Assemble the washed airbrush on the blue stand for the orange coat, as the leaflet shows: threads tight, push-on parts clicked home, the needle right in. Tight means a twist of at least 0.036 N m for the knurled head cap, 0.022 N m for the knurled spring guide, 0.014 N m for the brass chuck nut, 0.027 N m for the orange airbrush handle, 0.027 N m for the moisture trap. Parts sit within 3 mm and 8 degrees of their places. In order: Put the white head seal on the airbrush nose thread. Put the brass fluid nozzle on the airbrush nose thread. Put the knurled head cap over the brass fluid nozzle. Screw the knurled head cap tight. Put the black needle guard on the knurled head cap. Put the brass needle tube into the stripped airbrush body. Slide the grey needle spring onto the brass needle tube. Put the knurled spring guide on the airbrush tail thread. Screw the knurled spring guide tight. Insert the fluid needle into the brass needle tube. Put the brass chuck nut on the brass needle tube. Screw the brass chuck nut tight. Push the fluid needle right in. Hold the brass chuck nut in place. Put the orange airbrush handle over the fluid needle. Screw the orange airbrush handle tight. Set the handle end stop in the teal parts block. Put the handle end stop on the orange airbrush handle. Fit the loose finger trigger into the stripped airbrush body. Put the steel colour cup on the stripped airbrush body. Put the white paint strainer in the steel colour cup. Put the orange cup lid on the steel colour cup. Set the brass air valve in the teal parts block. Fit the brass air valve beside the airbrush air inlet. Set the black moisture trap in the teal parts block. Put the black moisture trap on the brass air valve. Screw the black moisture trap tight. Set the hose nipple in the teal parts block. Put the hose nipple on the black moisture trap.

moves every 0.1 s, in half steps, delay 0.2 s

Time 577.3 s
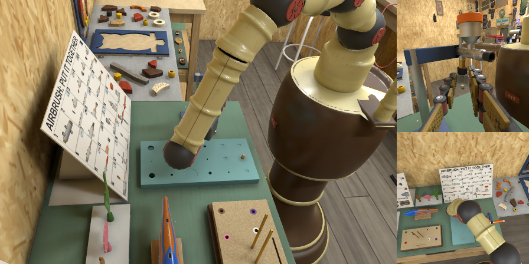C543 R531649456540500591591500460021e550560423

R503496504500494500500
R503494504500486500500
R504492502500478500500
R504490500498472499500
R506488501500464500500
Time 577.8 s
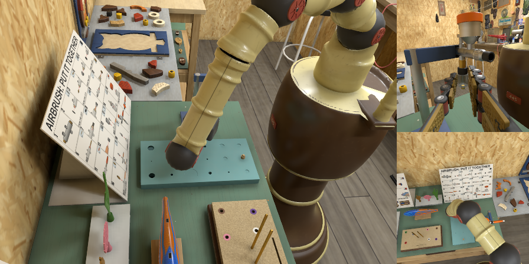C543 R531649456537500593593500463020e551559422

R506488501502460501500
R506488501502458501500
R506490501503458499500
R505490503503462499500
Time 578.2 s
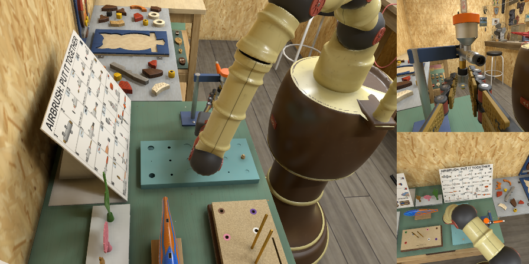C543 R532649456514501599599500486020e559554417

R505486503502468501500
R504488502502476501500
R504490502502482501505
R504494502502490501500
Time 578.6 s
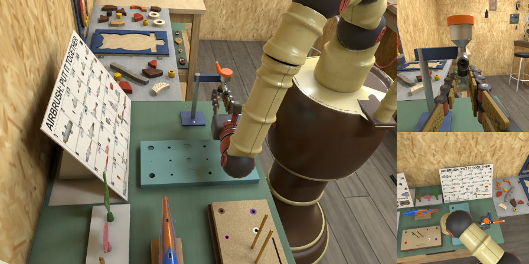C543 R533648456488501599599500512021e568549413

R502494501502496501500
hold
hold
hold
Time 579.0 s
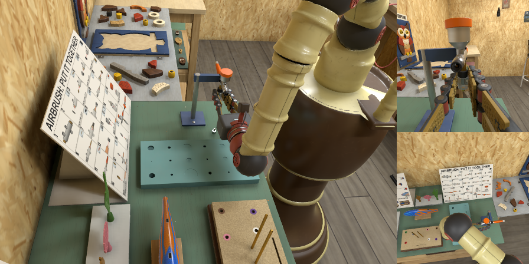C543 R533648456479501598598500521019e571547412

hold
R501492503500500500500
hold
hold
hold
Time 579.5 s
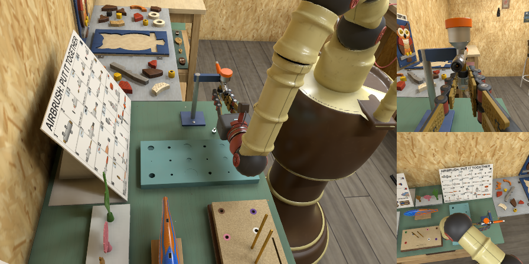C543 R533648456479501598598500521019e571547412

R503492504500500500500
hold
hold
hold
R501498503502500501516
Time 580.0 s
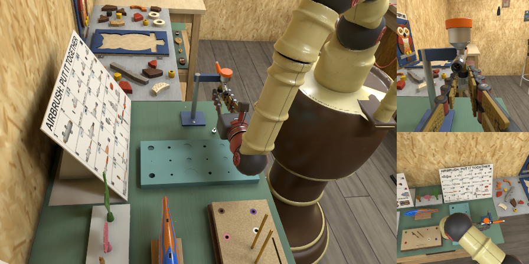C543 R533648456479502598598499521019e571546412

hold
hold
hold
hold
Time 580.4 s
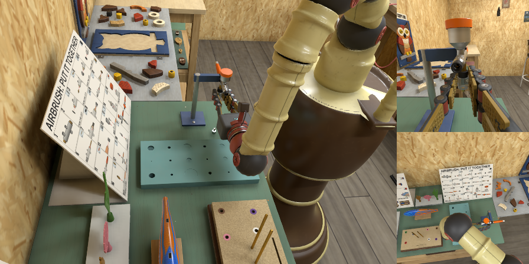C543 R533647456479501598598500521023e571547412

hold
R504496502
hold
hold
hold
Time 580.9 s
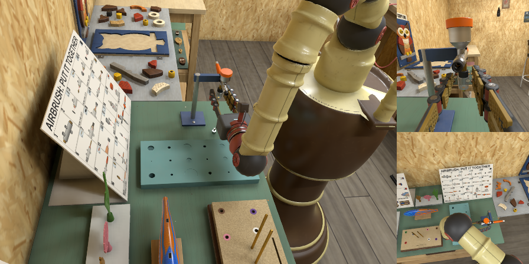C543 R533648456479501598598500521036e571547412

R501504503500500500482
R503508504502500501500
hold
hold
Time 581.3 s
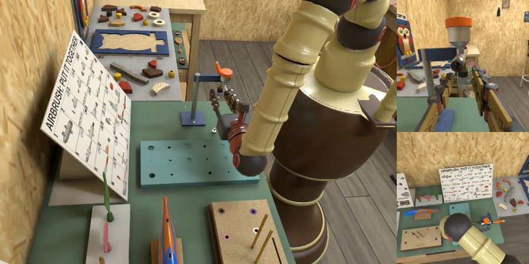C543 R533648456479501598598500521036e570547412

R502496501
hold
hold
hold
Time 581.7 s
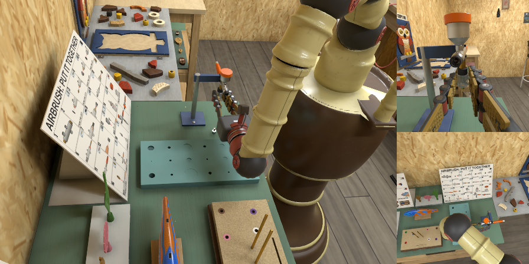C543 R533649456479500598598500521021e570549411

hold
R504496502500492500496
R504496502500486500500
R504494502500478500500
R505492504500474500500
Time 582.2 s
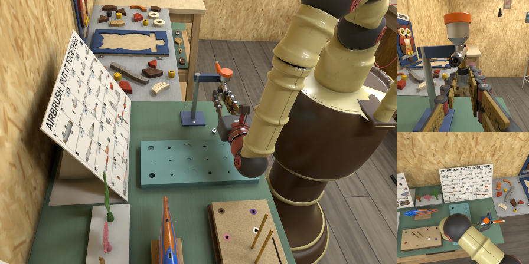C543 R533649456476500597597500524020e571549411

R505490504500468500500
R505488504501462503500
R506488505501456503500
R506488505502452501500
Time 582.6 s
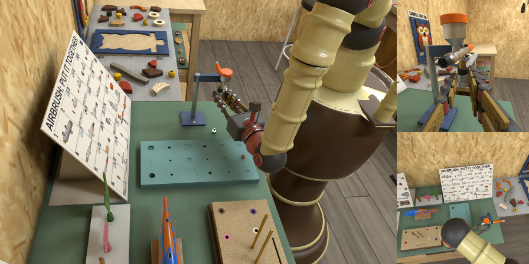C543 R534649456457501590590499543020e576546410

R506490505502454501500
R506492505501458503500
R505492504501464503500
R505492504501470503500
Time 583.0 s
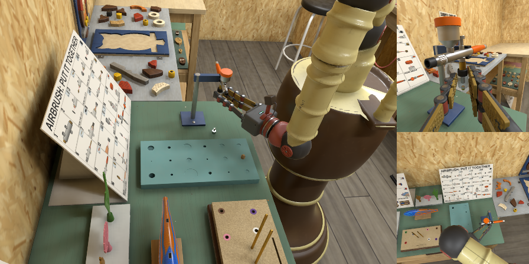C543 R535648456431501572572500569020e585543409

R503492504501478503500
R503494504501482503500
R503494504
R503494504502496501500
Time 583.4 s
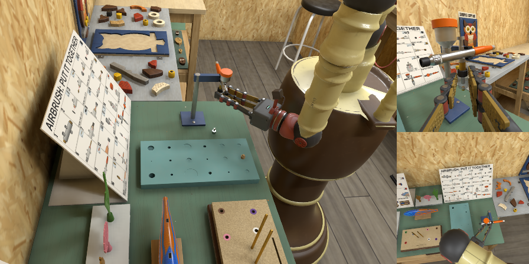C543 R535648457418501557557500582020e588543409

hold
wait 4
R503498504
R503502504499500502514
hold
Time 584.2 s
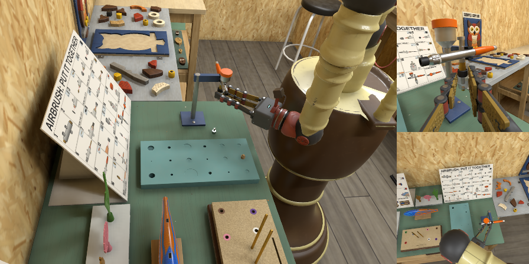C543 R535648457416501554554500584020e588544410

hold
hold
R502500501
hold
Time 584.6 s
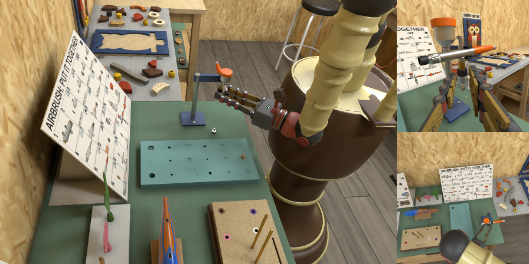C543 R535649457416500554554500584027e588545409

hold
hold
R517496492
R533496482497502501500
R539498478481506509500
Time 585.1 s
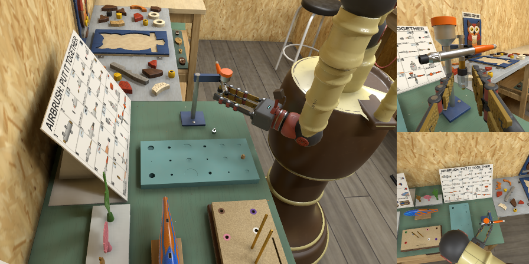C543 R535649457416500554554500584034e588545409

R533498482458512518500
R526498488439518527500
R522500490429526533482
R519500493427532539500
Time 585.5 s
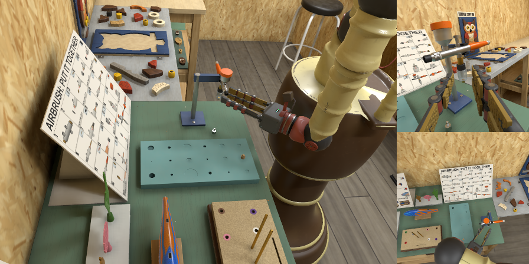C543 R542649453418503557557514581034e595543406

R512500493426536540500
R507500494430540542500
R503502493432544541500
R500504491436546543500
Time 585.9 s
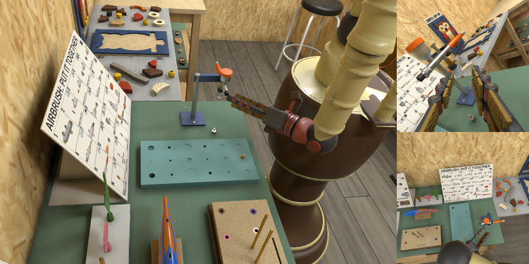C543 R545649451428514568560563549034e599535411

R498504490438546544500
R496506489440548543500
R493508486443550542500
R490510484443552542500
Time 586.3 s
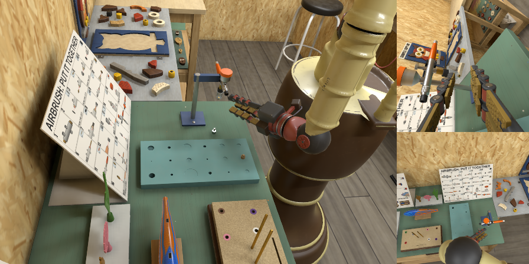C543 R545651449445529578543590496026e597529418

R486512482446552541500
R484512482446554539500
R482514481449556538500
R478514481449558538500
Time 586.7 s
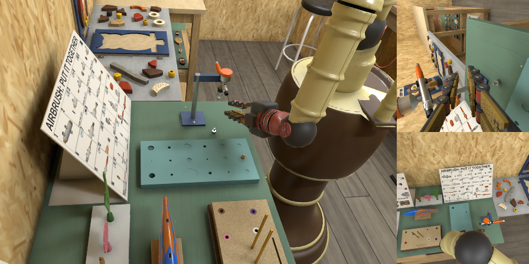C543 R543653446460545580511589455016e594525425

R477516483452560537500
R476516485454564536500
R475516486457568535500
R476514491460570534500
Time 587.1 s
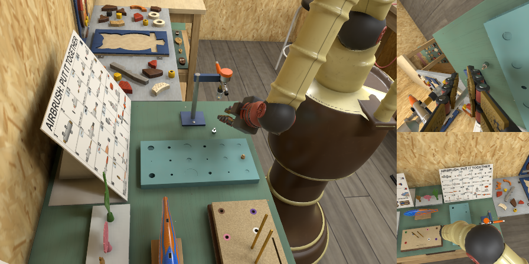C543 R538657441478567571460561431016e591521432

R477514493464574534500
R480514495467578533500
R484514497471578533500
R490512502478576529500
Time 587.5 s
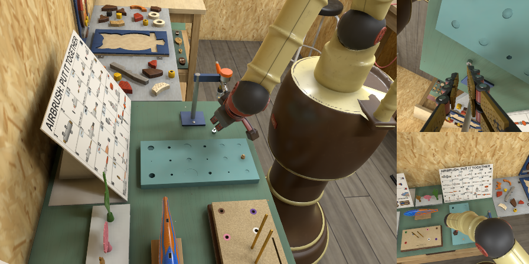C543 R533661439493581558418528450016e586520440

R496510505482568525500
R500514509490548517500
R502518510495526511500
R505514509
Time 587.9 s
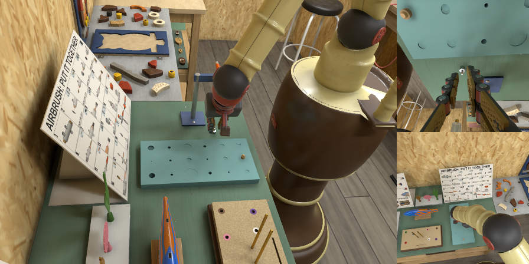C543 R530664438503589545400504497016e583520445

R502504505
hold
hold
hold
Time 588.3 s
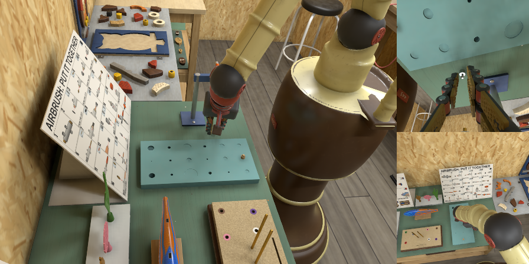C543 R530667440503591542400500508016e582521446

R503506508
R505516513
R504520515
R503516512
R501510507
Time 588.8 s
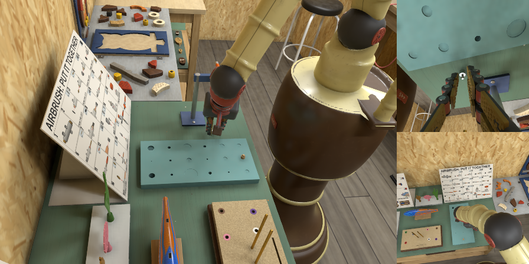C543 R531669441503591542400500508016e581522446

R502504505
hold
hold
R504498502498500499484
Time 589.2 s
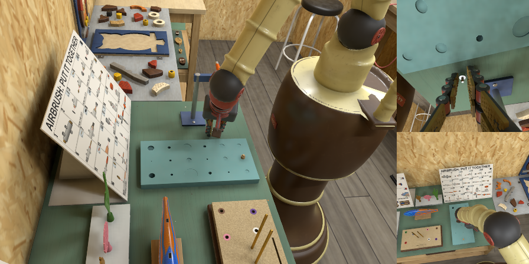C543 R531672442503591542400500508016e580524446

hold
hold
R501496503
hold
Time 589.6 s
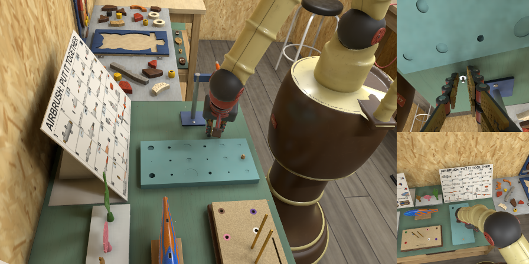C543 R531672442504591542400500508015e580524446

hold
hold
hold
hold
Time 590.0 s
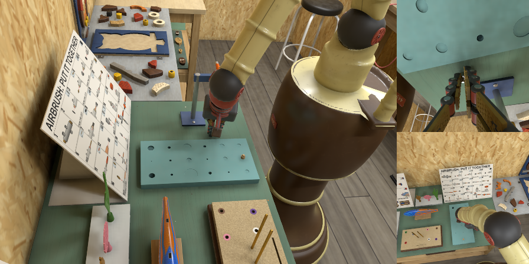C543 R531672442504591542400500508005e580524446

hold
R501478494
R500460485501498498500
R495450478497482488500
R493454477495462473500
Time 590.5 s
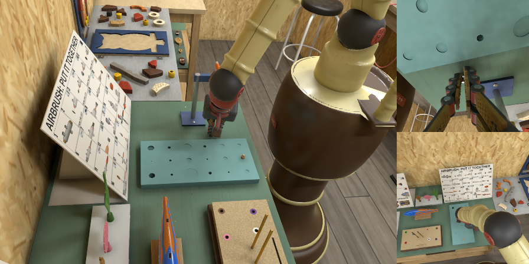C543 R531671442504591542400500508005e581523446

R480464471490440460500
R473474463487426452500
R468484456483420446500
R467490452480420444500
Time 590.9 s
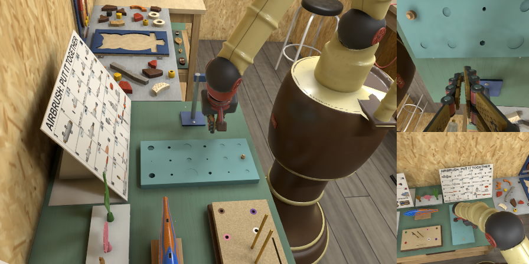C543 R529662437508591540403516484005e581520446

R467494452475420444500
R467496453471422444500
R470496460466424445500
R472498465462426445500
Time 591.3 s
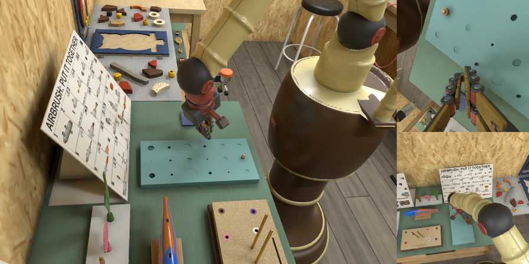C543 R522660427522590537438542433005e571525441

R478500472458428447500
R481502480455430450500
R488506488457436456500
R494512493460444462500
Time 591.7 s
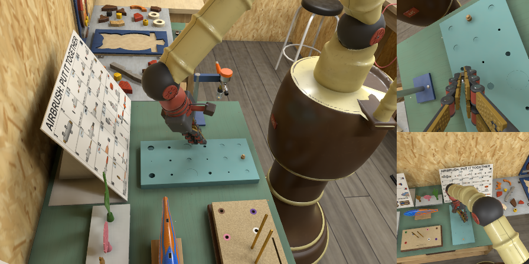C543 R516660419540587530497534406005e560534438

R501520498472462474500
R502524501484480486500
R503516504494492495500
hold
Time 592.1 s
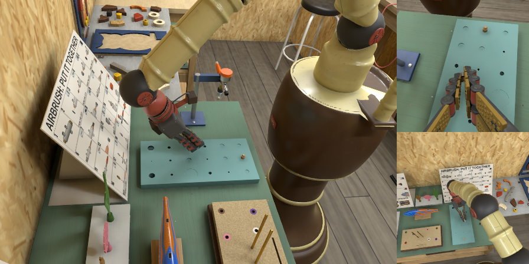C543 R514663416551582526537506407005e553543437

hold
hold
R502498501
hold
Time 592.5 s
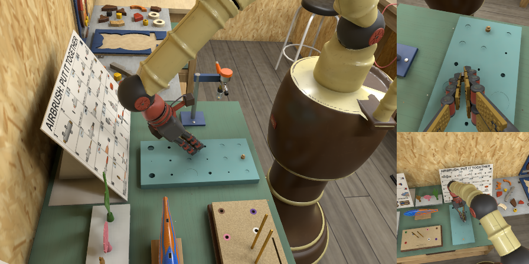C543 R514666416553581525543500409005e551545437

hold
R502498501
hold
hold
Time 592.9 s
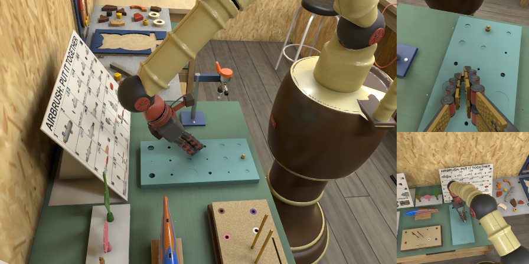C543 R514666416553581525542500409005e551545437

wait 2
R503498504
R503500504
R503500504
R501500503
R501500503
R503500504
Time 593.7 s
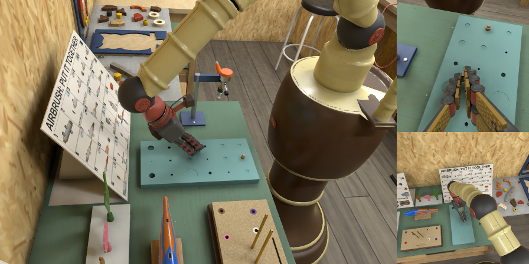C543 R514667416553581525542500409005e551545437

hold
R504496502
hold
hold
R501496503
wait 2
R504496502500500500519
hold
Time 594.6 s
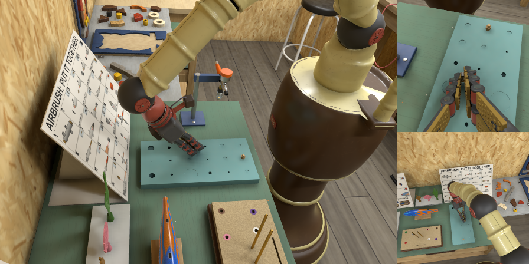C543 R514667416553581525542500409005e551545437

hold
hold
R501498503
hold
hold
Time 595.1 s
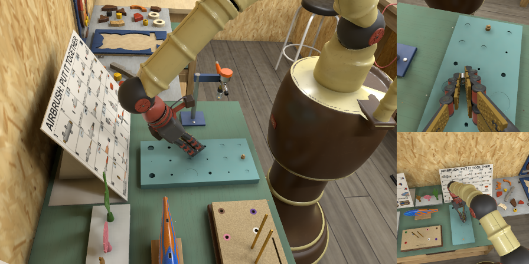C543 R514667416553581525542500409011e551545437

hold
R502496501498500504500
R502496501495500511500
R502494501492500518500
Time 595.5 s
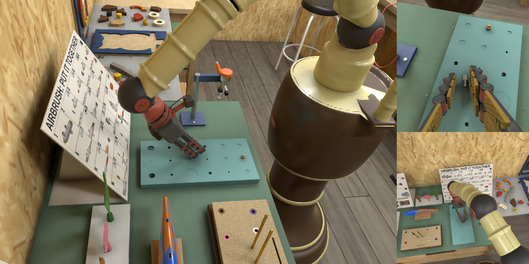C543 R514667416553581525542500409025e551545437

R501496503486500529500
R499496502483500536500
R499492502480500543500
R500490500479500545500
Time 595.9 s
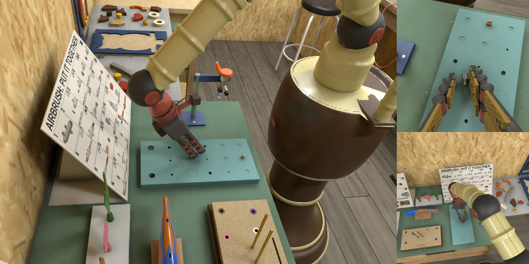C543 R514667416543588521542500409025e556538439

R500490500480500543500
R500490500482500538500
R499492502486500529500
R501492503491500520500
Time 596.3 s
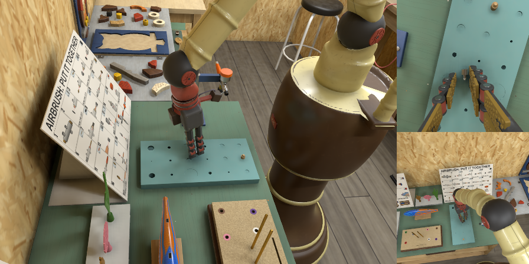C543 R513666416515599507542500409025e570524446

hold
R502496501
hold
hold
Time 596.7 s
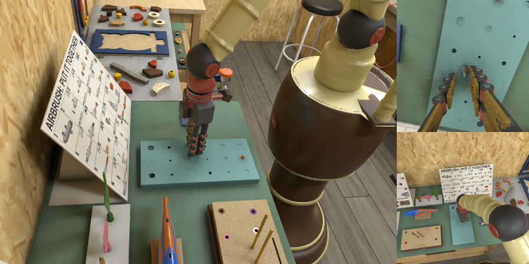C543 R513665416500600500542500409025e577519450

hold
hold
R503494504
hold
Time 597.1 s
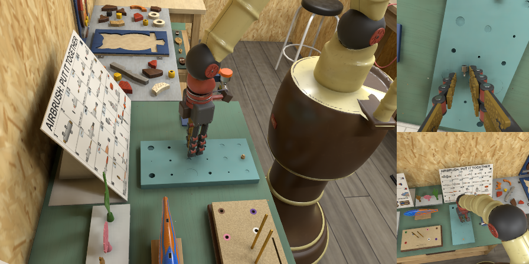C543 R513666416500600500542500409025e576519450

hold
R503496504
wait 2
R499504497
R497510492498502499500
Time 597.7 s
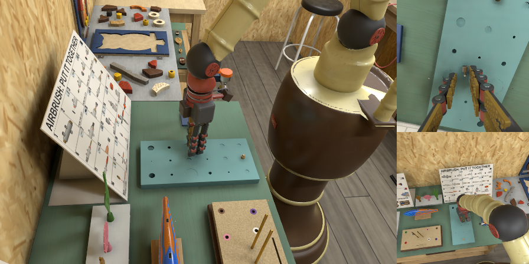C543 R513665416500600500542500409025e577519450

R497514492498504499500
R499512497
R502508501
R503502504
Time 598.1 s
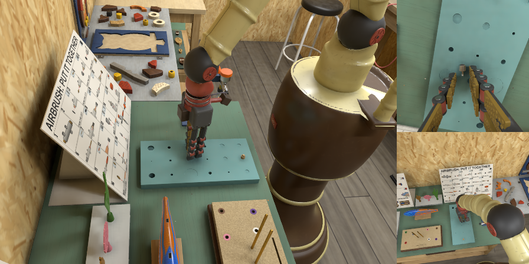C543 R512668415501600500541499409025e575521449

hold
R503496504500500500475
hold
hold
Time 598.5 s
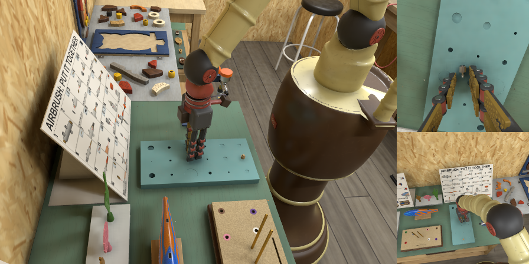C543 R512669415500600500541499409025e575521448

hold
hold
hold
hold
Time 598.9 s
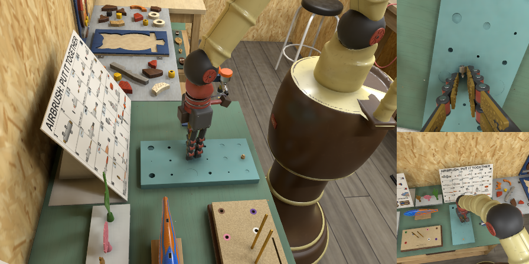C543 R513669415501600500541499409011e575521448

hold
hold
hold
hold
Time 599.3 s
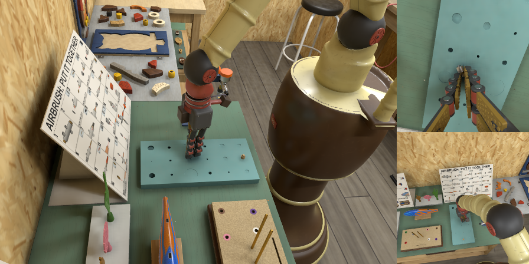C543 R513669415501600500541499409006e575521448

hold
R501482503501498503500
R501466503505494504500
R504464506514484509500
R508478515523472513500
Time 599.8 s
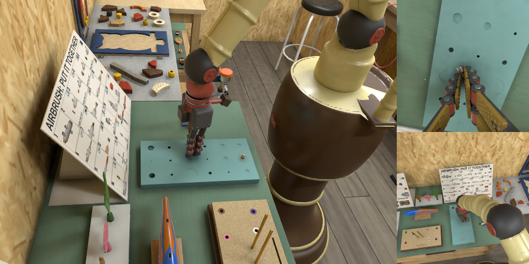C543 R512667415499600500541500409005e575521448

R513486528534462518500
R520488542539458520500
R529488556543454520500
R537492568544452518500
